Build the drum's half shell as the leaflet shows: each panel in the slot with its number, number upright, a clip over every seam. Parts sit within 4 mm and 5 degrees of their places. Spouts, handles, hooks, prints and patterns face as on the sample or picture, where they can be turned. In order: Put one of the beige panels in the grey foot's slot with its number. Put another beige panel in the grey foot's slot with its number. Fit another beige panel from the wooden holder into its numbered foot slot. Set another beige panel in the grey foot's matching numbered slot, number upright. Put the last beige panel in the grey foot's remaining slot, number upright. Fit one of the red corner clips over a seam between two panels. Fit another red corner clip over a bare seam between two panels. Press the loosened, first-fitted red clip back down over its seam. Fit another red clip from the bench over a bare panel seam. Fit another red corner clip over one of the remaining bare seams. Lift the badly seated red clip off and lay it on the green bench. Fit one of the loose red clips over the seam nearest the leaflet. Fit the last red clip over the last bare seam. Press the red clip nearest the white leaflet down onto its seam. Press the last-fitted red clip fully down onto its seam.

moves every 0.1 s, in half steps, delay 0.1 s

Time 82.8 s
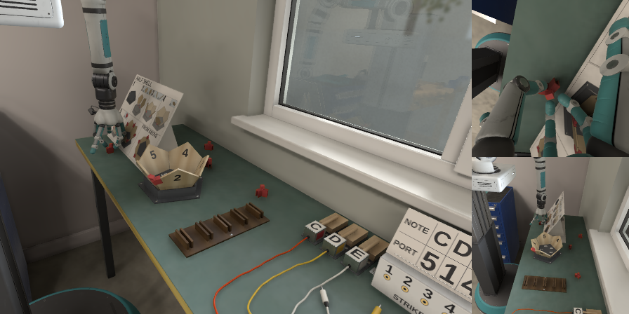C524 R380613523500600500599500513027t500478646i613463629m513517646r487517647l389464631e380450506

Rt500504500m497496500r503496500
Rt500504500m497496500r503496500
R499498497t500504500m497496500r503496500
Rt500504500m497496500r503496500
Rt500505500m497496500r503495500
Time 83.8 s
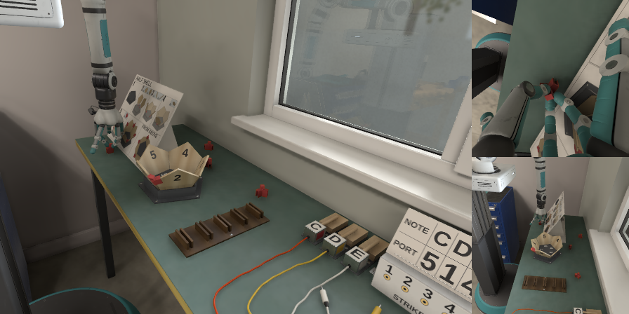C524 R380613523500600500599500513007t500487646i612464630m507510646r494509646l391464632e379450506

R504480495i494502505m485480482r515480482l505502504
R511454489497500501500t500526481i494502505l503501503
R534440468490500503500i494502505l501500501
R563442443483502504500i494502504l501500500
R579444427478504507500i494502504
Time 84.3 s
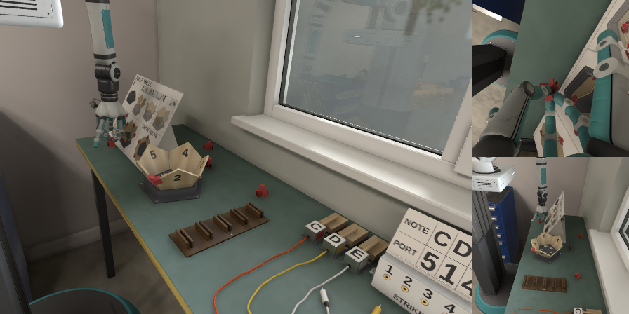C524 R386604518499600495599502512006t500488645i602467638m507509646r494508646l399467639e383442505

R583446423479504511500i494502504l502501501
R584446419482504514500i493502504l505502503
R583446416485506518500
R580448415488506519500l505502503
R578448412495504519500i497501501l504501502
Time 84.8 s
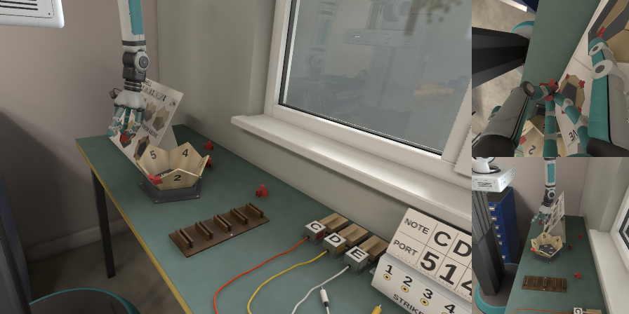C524 R408589496485597479598517506006t500488645i593470643m507509646r494508646l405469642e408429494

R577450411499504519500
R575452411503502520500i497501501l503501501
R577462411507506520500
R585472412511512517500t500525481l503501501
R594486416511520515500
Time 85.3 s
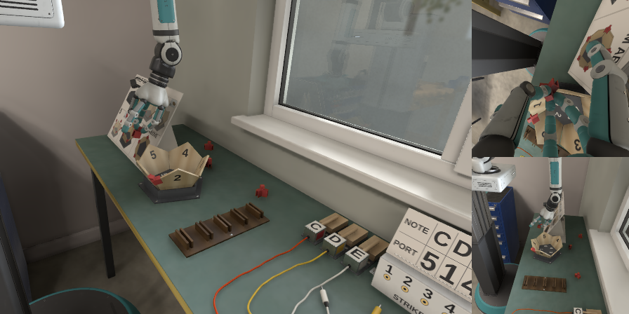C524 R429577473465592484593536503006t500488645i589471645m507509646r494508646l409471644e433419472

R601498421512526513500
R605510427513530511500
R607518432514530508500
R608524436513530505500
R606528442514530503500
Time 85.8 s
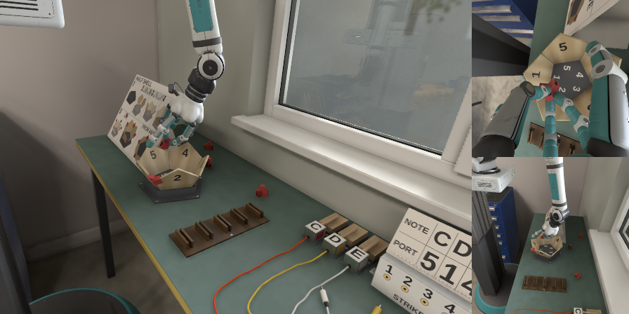C524 R458579453454588507587547484006t500488645i589471645m507509646r494508646l411471645e453425442

R602534447513528501500
R597538454511524500500
R570542469509518499500
R535546486507512498500
R511536498503506497500
